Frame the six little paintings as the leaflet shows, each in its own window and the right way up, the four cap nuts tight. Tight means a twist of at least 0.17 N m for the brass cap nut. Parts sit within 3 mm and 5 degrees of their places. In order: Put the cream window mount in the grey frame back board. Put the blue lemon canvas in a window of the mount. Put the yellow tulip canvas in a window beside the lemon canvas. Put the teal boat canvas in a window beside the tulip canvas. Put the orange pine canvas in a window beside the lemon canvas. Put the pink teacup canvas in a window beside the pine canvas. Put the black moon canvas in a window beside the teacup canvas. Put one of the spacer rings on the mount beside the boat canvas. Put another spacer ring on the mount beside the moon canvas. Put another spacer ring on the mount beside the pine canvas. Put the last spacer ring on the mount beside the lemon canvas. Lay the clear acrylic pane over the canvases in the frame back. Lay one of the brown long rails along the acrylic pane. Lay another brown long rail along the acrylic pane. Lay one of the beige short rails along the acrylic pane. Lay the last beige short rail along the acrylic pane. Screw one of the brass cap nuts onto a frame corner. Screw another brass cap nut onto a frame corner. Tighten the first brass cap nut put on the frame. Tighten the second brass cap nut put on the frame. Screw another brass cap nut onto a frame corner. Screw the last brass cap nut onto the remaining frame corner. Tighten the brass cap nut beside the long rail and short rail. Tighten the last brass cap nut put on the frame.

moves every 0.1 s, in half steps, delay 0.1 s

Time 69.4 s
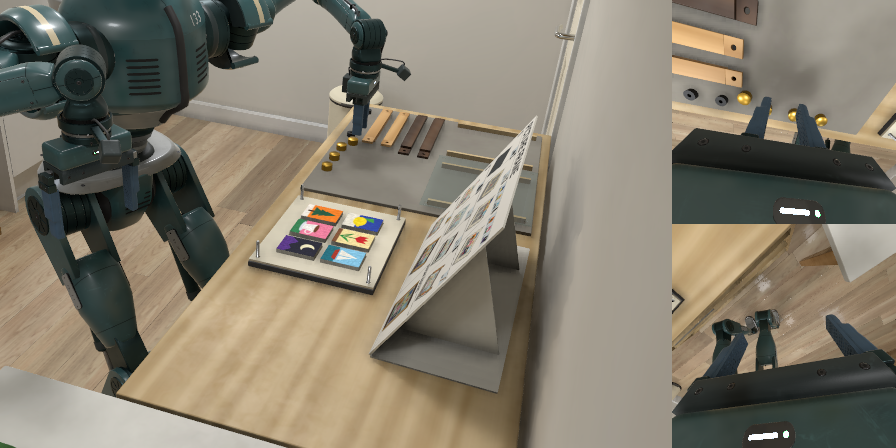C530 R423635472500600500436500423110e351599459 L523657627500600501471501404036e485587689

L489502605
L490518592e430486509
L491534573
L496546540
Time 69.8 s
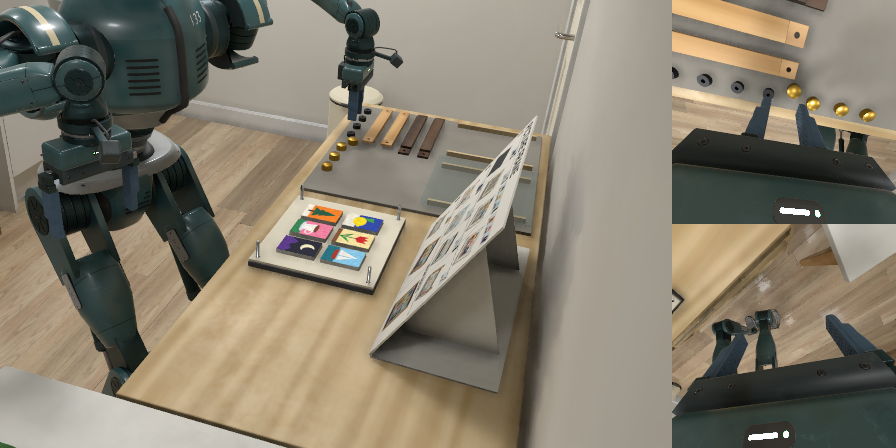C530 R423635472500600500436500423110e351599459 L521659649500600501471500404036e465581693

L498546515
L499530502
L500510500
hold
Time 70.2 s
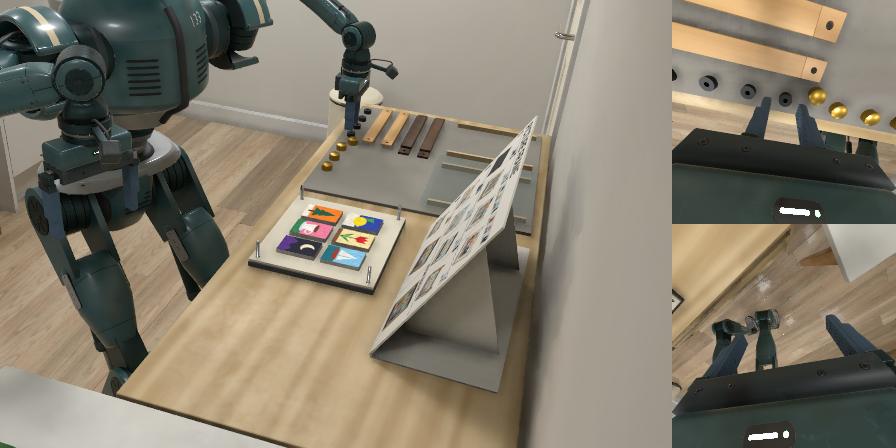C530 R423635472500600500436500423110e351599459 L520667655500600501471501404036e465581693

hold
hold
L501516498500498500500
L503532495
L501528496
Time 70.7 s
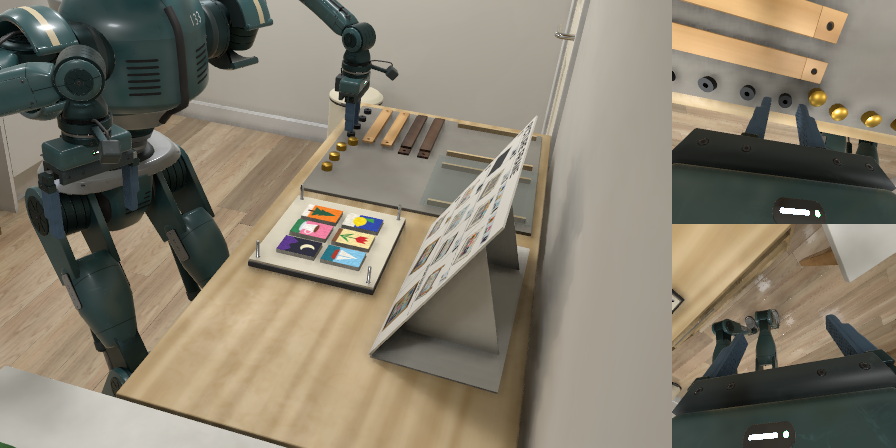C530 R423635472500600500436500423110e351599459 L520669655500600501471501404036e466581693

L501514498
L500504500
L501502502
L501500502500498500464
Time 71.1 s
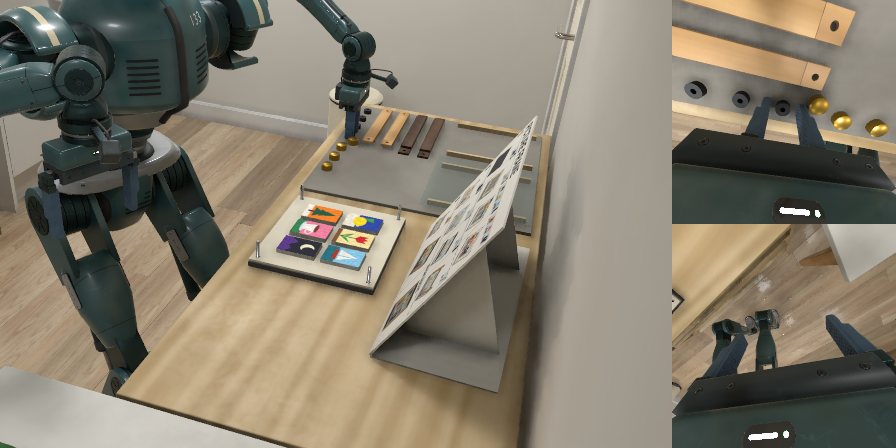C530 R423635472500600500436500423110e351599459 L521673654500600501472501404036e468582693

L500500500
hold
hold
hold
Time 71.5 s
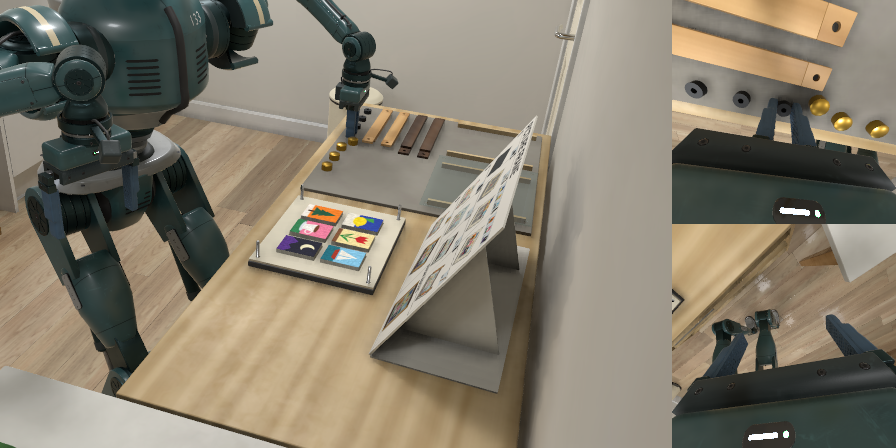C530 R423635472500600500436500423110e351599459 L521673654500600501473501404019e468582693

hold
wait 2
L500470500e482500503
L499438498e471492501
L500418492e469492502
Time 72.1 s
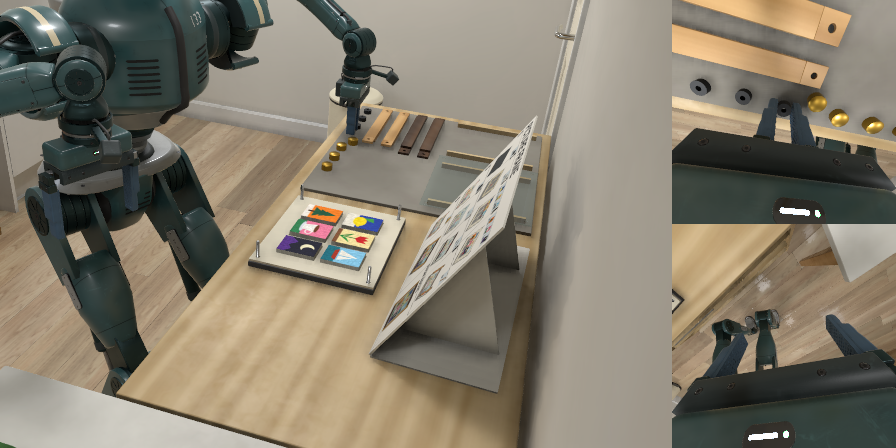C530 R423635472500600500436500423110e351599459 L521669654500600501473501404019e467582693

L500416477
L501442444
L501474413
L504494393
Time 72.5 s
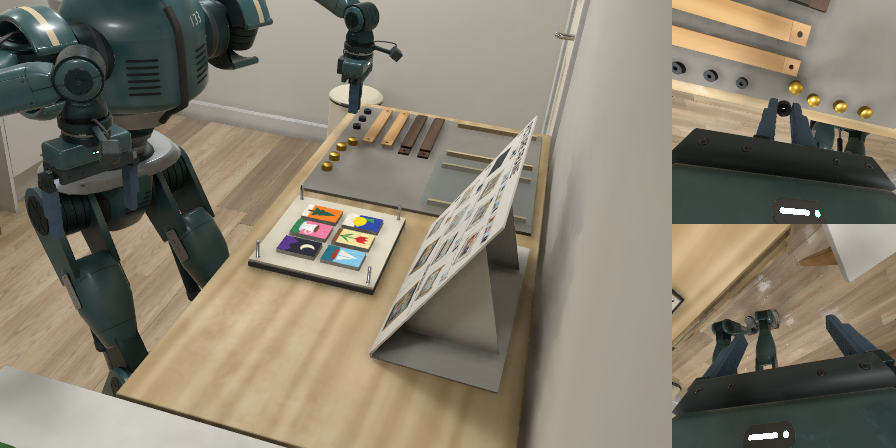C530 R423635472500600500436500423110e351599459 L521654646500600501473501404019e465580693

L505498389
L503500389
L503500389498500501500
L501500388
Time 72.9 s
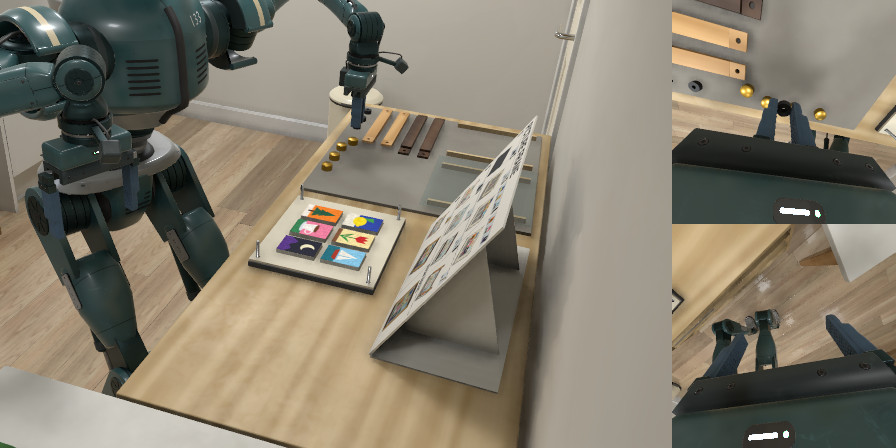C530 R423635472500600500436500423110e351599459 L522654622500600502473501404019e486586688

L503500387
L503500389
L503500389
L503500387e585558399
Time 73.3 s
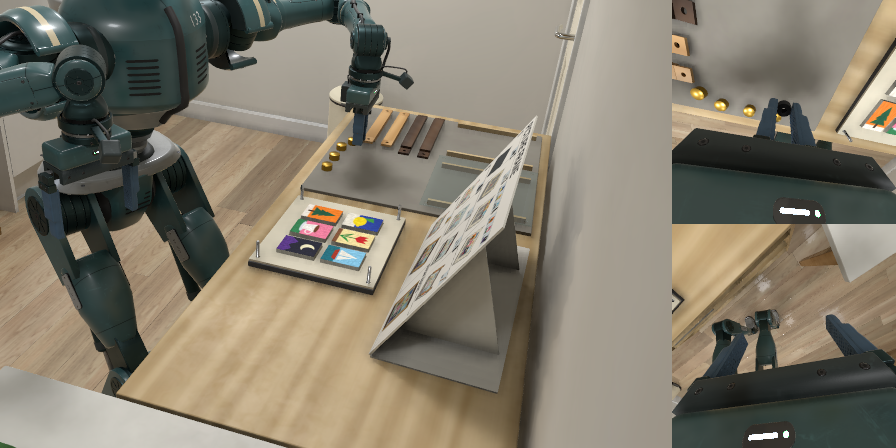C530 R423635472500600500436500423110e351599459 L523654598500600501473501404019e509599674

L503500387e573546387
L503500389
L503500389
L503500389
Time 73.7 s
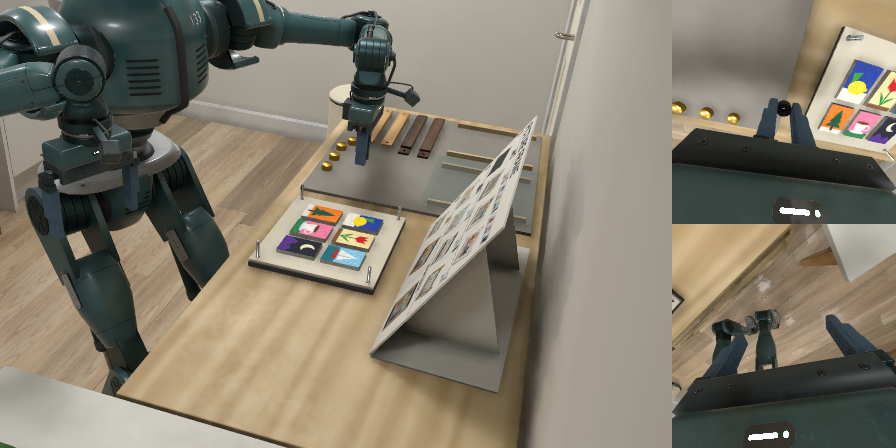C530 R423635472500600500436500423110e351599459 L523654574499600501473501404019e525610650

L503500389
L503500389
L503500389
L503500389
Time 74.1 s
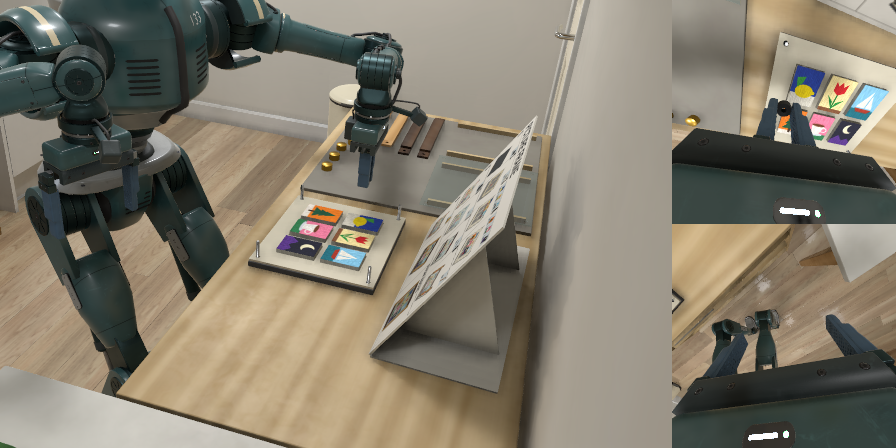C530 R423635472500600500436500423110e351599459 L524654550499600502473501404019e531615625

L503500389e494492394
L503500389
L503500389
L504500391
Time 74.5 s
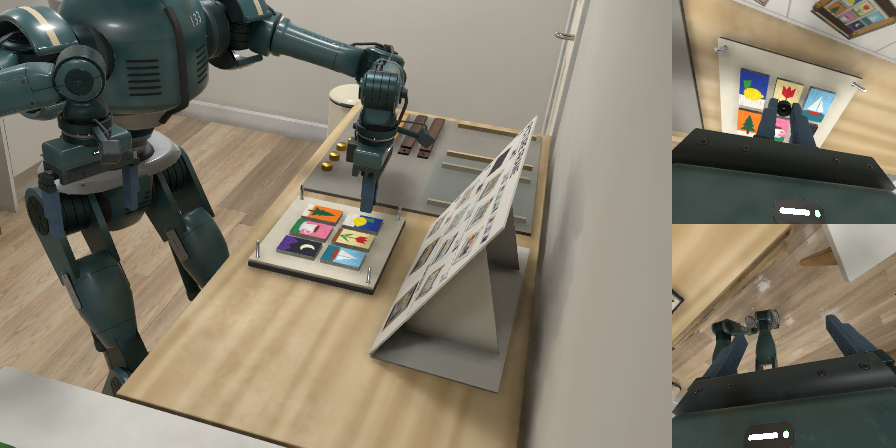C530 R423635472500600500436500423110e351599459 L525654523499600502473502404019e529613595

L506500391
L506502393
L505506401
L503520433
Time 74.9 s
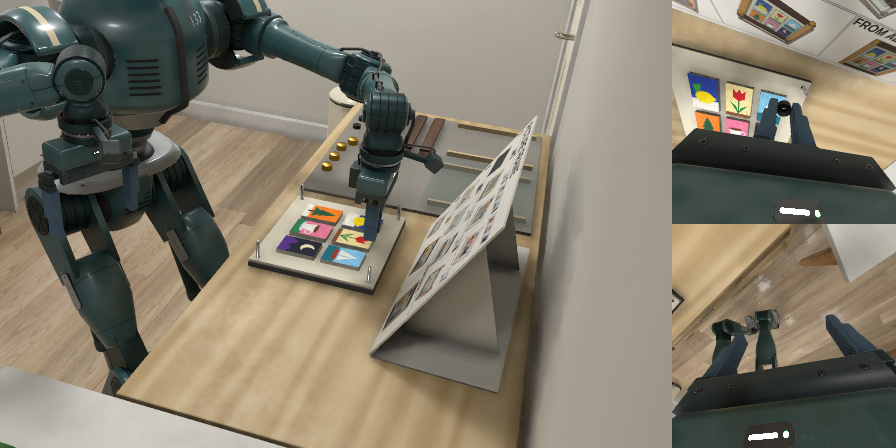C530 R423635472500600500436500423110e351599459 L525654503499600502473501404019e521611578

L504532468
L506526490
hold
hold
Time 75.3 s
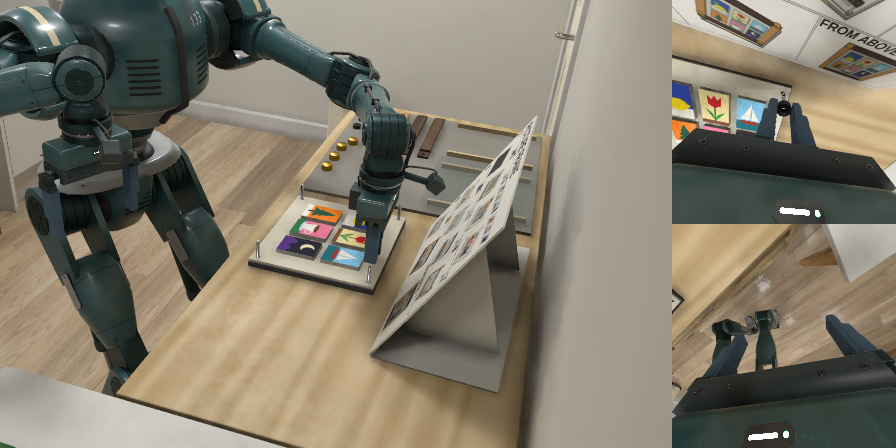C530 R423635472500600500436500423110e351599459 L526659496500600501473501404019e515611569

hold
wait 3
L499512502501502502500
L499522502
L499522502
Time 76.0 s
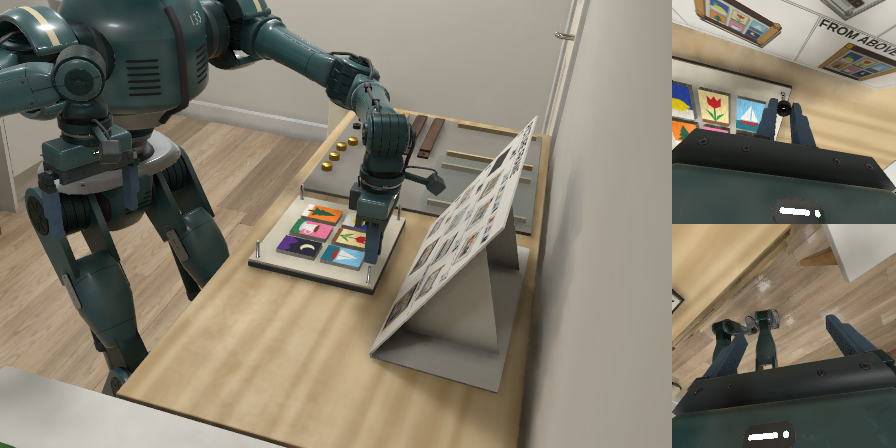C530 R423635472500600500436500423110e351599459 L526660496499600501472501404019e515611570

L500516500
L500514500
L500512500
L500508500
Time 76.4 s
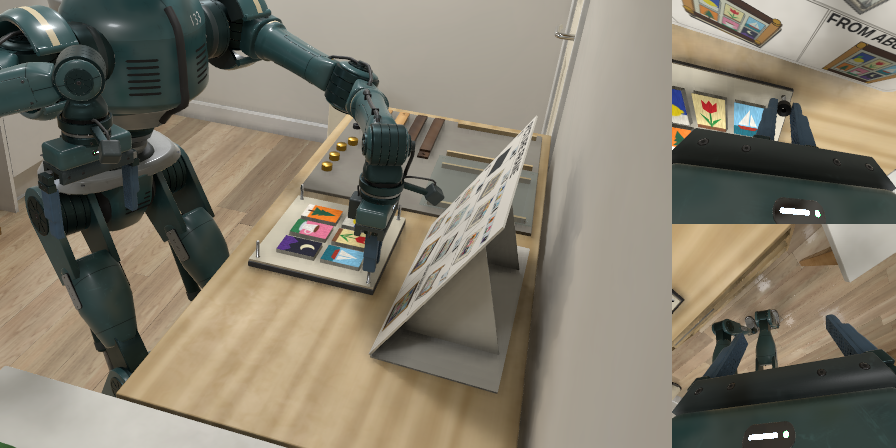C530 R423635472500600500436500423110e351599459 L526664496499600501472501404019e515613570

hold
hold
hold
hold
L500514500
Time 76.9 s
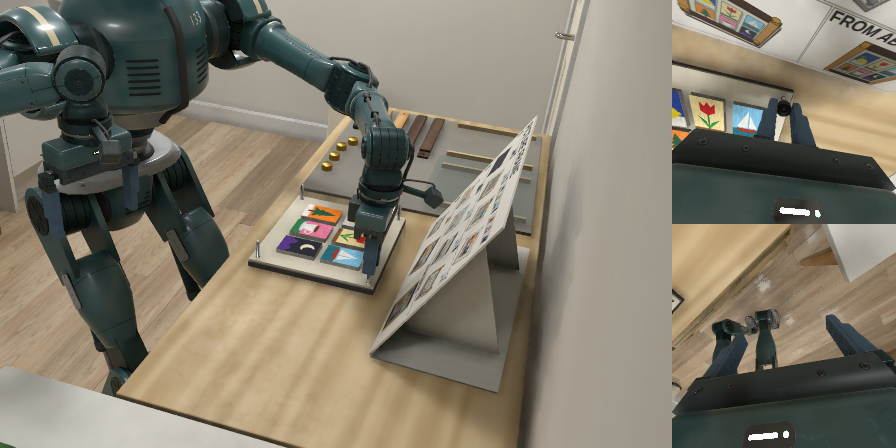C530 R423635472500600500436500423110e351599459 L526665496499600501472501404019e515614570

L500526500
L500530500
L500524500
L500518500
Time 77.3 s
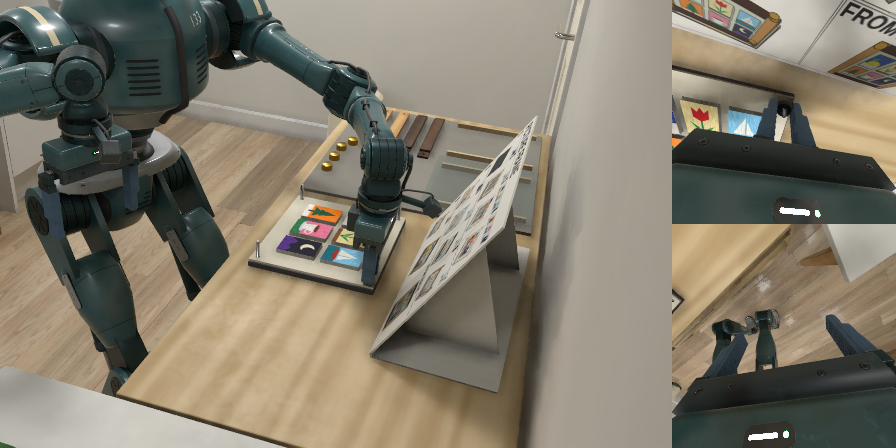C530 R423635472500600500436500423110e351599459 L526670496499600501472501404019e514616570

L500510500500500500515
L500504500500500500508
hold
hold
